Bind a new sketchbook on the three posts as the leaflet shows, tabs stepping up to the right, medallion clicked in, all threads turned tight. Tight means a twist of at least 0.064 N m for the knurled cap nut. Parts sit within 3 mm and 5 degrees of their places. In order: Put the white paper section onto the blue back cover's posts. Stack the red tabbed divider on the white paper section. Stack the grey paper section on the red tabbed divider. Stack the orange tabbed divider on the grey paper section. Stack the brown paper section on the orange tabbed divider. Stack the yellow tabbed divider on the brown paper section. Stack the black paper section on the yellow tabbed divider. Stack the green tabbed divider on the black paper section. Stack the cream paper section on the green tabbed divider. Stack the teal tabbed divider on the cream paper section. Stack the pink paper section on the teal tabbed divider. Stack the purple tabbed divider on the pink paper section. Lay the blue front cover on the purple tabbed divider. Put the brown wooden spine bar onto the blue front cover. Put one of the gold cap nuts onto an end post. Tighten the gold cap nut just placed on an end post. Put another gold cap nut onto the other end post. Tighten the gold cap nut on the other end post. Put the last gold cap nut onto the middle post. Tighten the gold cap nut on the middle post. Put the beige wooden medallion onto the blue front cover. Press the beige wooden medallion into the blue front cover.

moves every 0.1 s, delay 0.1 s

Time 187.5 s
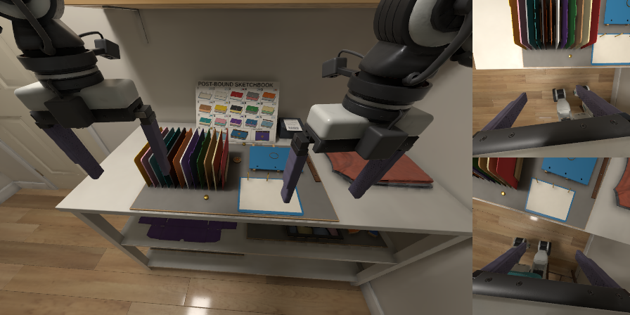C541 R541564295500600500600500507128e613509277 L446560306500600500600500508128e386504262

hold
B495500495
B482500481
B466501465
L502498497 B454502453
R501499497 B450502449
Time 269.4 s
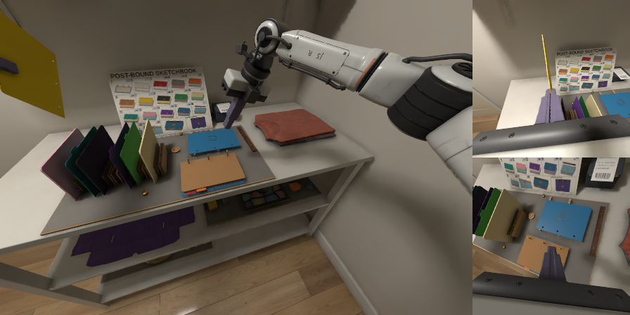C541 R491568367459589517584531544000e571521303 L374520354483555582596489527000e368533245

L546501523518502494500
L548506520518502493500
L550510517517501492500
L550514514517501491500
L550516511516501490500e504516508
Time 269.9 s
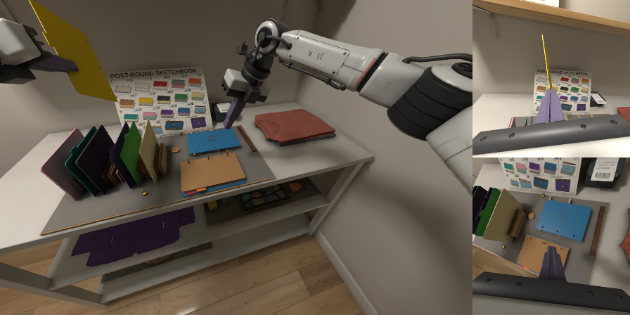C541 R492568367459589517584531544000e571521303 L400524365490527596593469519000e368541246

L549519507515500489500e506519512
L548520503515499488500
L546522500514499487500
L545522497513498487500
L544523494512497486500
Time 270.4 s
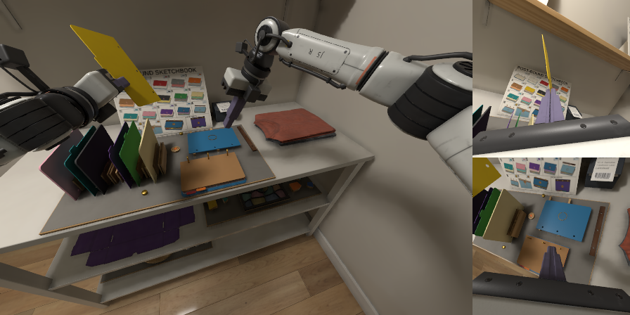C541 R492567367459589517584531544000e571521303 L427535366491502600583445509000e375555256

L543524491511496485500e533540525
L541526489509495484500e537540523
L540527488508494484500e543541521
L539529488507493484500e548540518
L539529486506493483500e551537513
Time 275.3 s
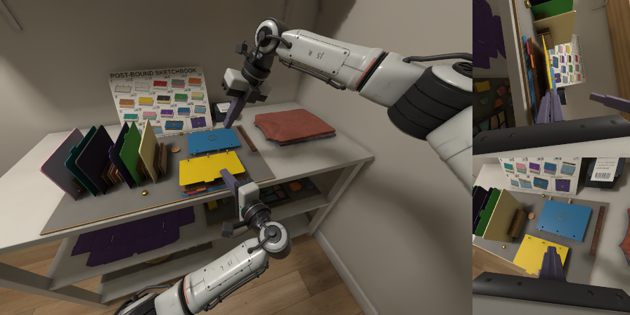C541 R492567367459589517584531544000e571521303 L489597342452514587496401513000e455606252

L500500500
hold
hold
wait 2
L503500494e500500501
L506499488e499499503
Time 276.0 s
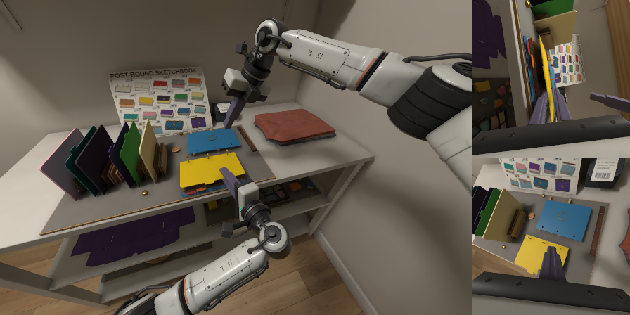C541 R492567367459589517584531544000e571521303 L489597341452514587496401514017e455606252

L508499485e499498505
L508499484e501498502
L506499485e501499500
L503497487e500499501
L499493491
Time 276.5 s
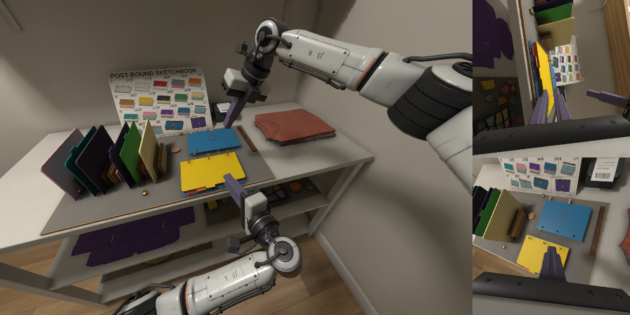C541 R491567367459589517584531544000e571521303 L492596333452514587496401513017e455606253

L495488494500501500500e496504495
L485485496500507502500e480511485
L476484497500514505500e461516475
L467487503500517507500e444512476
L461491510500518507500
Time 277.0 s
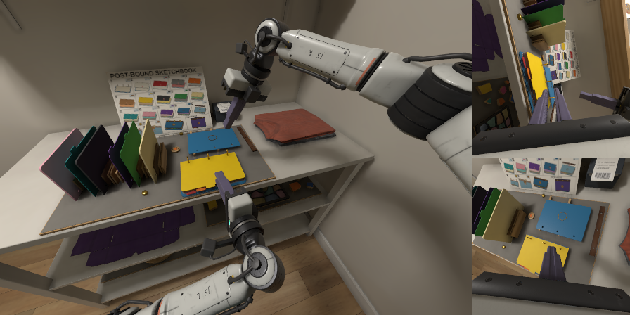C541 R492567367459589517584531544000e571521303 L483589331468512594504401514017e440611245

L458496519499518507500
L458500524498517507500
L461500529496517507500e426470502
L465498532494517508500e432461507
L471494532493516508500e444457511
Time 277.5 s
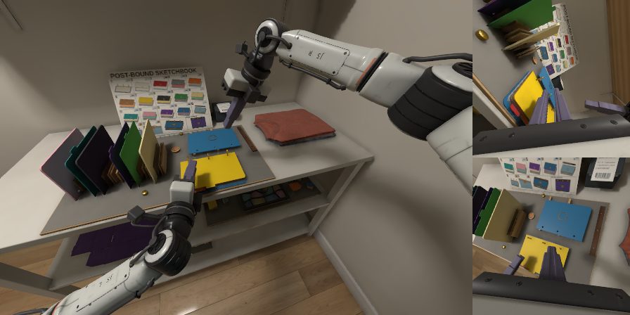C541 R492567367459589517584531544000e571521303 L461588345499516599523404516017e399598244

L478490529492515508500e456455514
L486484524491514509500e467455518
L493480519490513510500e476456521
L498477512489512510500e483458523
L499473506489511511500e488459523
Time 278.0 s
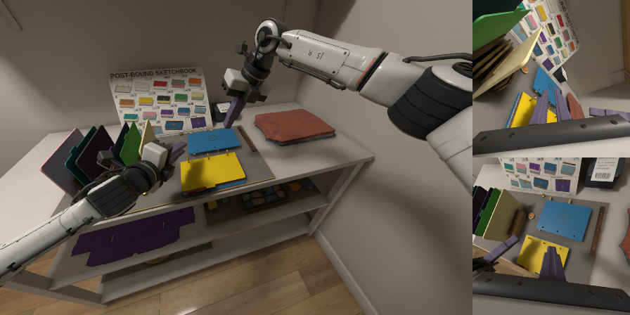C541 R492567367459589517584531544000e571521303 L454578357519534592544413523017e382575254

L495471501488510512500
L488469498488509512500
L478469496487509512500
L469472495487509512500
L463475493487508511500
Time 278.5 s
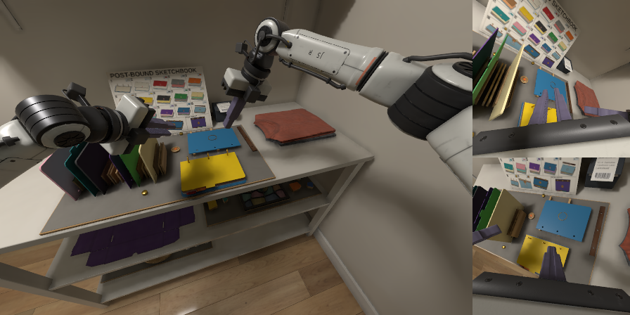C541 R491567367459589517584531544000e571521303 L445561356523558578567432531017e377554260

L458480491486507511500
L454488489486507512500
L452495488486507512500
L451501487486506512500e496483496
L451506486486506512500e495483494
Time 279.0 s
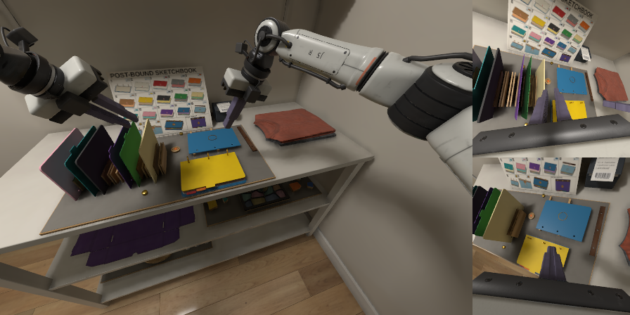C541 R491567367459589517584531544000e571521303 L419556350517580557583457535017e374542259

L452509484486506512500
L455511483486505512500
L459511483486505512500
L463511483485505512500
L469509485485505512500e506489509
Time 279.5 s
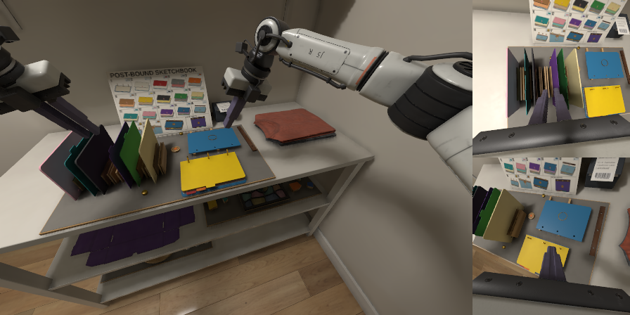C541 R492567367459589517584531544000e571521303 L396561341503595532593486533017e374537259

L477506487486505511500e506486508
L487503492492503507500e503489504
hold
L499500500500499501500
hold
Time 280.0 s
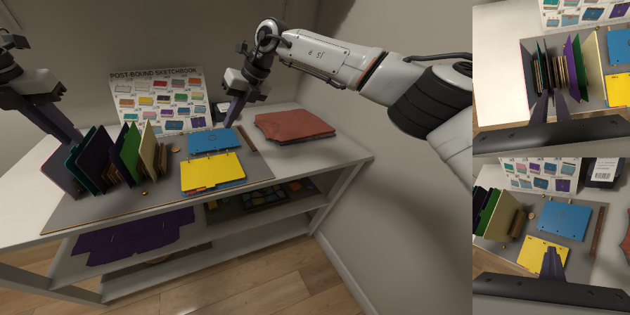C541 R491567367459589517584531544000e571521303 L389562337494598520595500530017e375533261

L500502502
L498515508
L496530514
L496534513
L498529508
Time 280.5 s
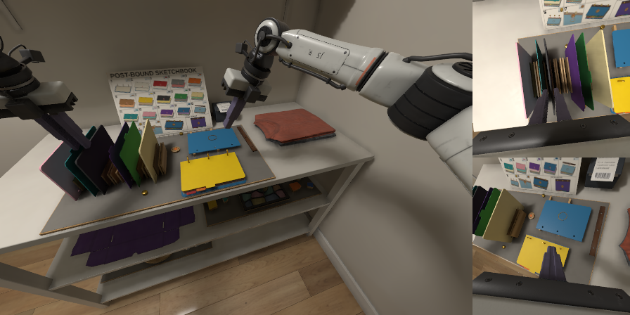C541 R492567367459589517584531544000e571521303 L388573342494598519595500530017e376537261

L499516503
L499505501
hold
L500500500500500500484
hold
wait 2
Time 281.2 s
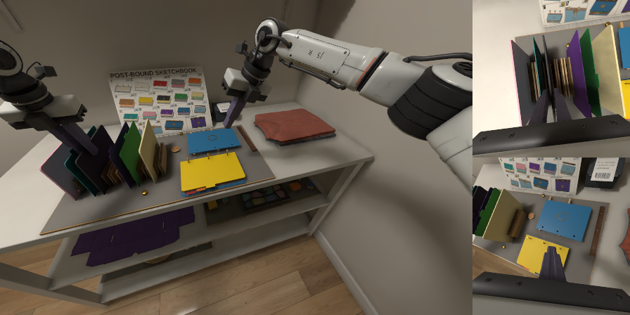C541 R492567367459589517584531544000e571521303 L387577343494598520595500530013e376538261

hold
hold
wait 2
L500489500501500500500
L500477501503500501500
L500463502507500502500
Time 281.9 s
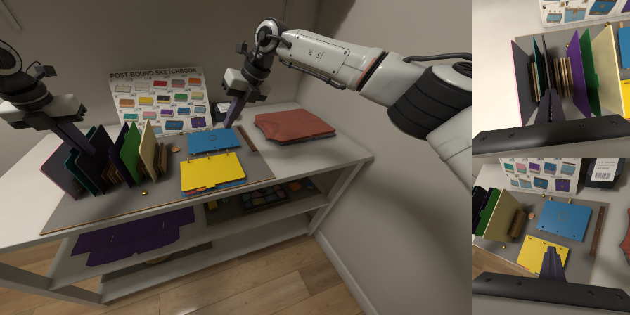C541 R492567367459589517584531544000e571521303 L387574343494598521595500530003e376537261

L499454503510500503500
L498448504514499502500e495484491
L498446505517499500500
L499445506519499498500
L500446507519498497500
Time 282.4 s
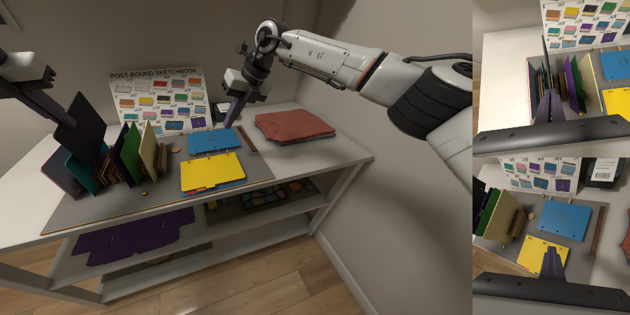C541 R491568367459589517584531544000e571521303 L387548345491589544595495530003e373531256

L504450509518498496500
L510457511518498496500
L518468514518498495500
L525480517518498493500
L530492519518499492500e495510492
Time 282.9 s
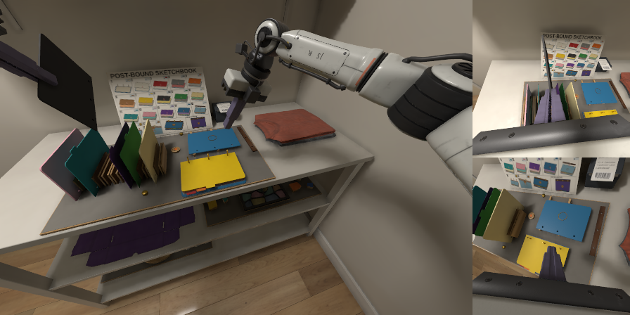C541 R492568367459589517584531544000e571521303 L393525351495570572593476530003e372531254

L535502519517499492500e494512490
L539512518517499491500e496517494
L541520517516498490500e497520496
L542525515516498490500
L542527512515499489500
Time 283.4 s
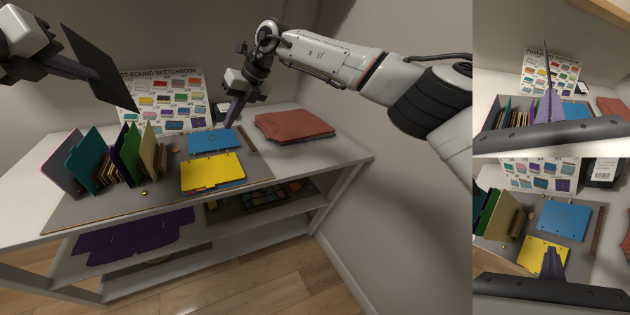C541 R492567367459589517584531544000e571521303 L413530361501544590586453522003e370539251

L542529508514499488500
L541531505513498487500
L541531502512497486500
L540530499511497485500
L540530496511496485500
